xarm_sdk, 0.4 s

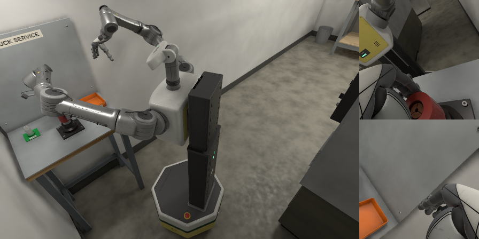R 594 -130 1190, 0 0 -100, 100 0 0, 104, tips 9 -10 133, 25 112 135, 7 113 135, -11 113 131. L 662 222 991, 1 0 -100, 100 7 1, 63, tips 12 -11 134, 25 -91 136, 7 -90 135, -11 -91 132. Base. Camera -335 735 1751, 33 -65 -68, -91 -41 -4
right.set_servo_cartesian([593.7, -130.0, 1189.8, -179.9, 0.0, 90.0])
right.set_gripper_position(850)
right.move_thumb(8.8, -9.9, 133.1)
right.move_index(24.9, 112.2, 134.9)
right.move_middle(6.5, 112.7, 135.3)
right.move_ring(-11.4, 113.1, 131.3)
left.set_servo_cartesian([661.9, 221.6, 991.2, 179.7, -0.1, 93.8])
left.set_gripper_position(518)
left.move_thumb(12.2, -11.2, 133.6)
left.move_index(25.4, -90.8, 135.6)
left.move_middle(6.6, -90.3, 135.4)
left.move_ring(-11.2, -90.9, 131.6)
base.move(0.0, 0.0, 0.0)

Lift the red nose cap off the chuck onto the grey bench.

right.set_servo_cartesian([594.2, -129.0, 1189.6, -179.9, 0.0, 90.0])
left.set_servo_cartesian([661.7, 222.5, 990.6, 179.7, -0.5, 94.0])
left.set_gripper_position(491)
left.move_thumb(13.2, -14.2, 133.6)
left.move_index(24.4, -87.8, 135.6)
left.move_middle(6.6, -87.3, 135.4)
left.move_ring(-11.2, -87.9, 131.6)
base.move(0.2, 0.0, 0.0)
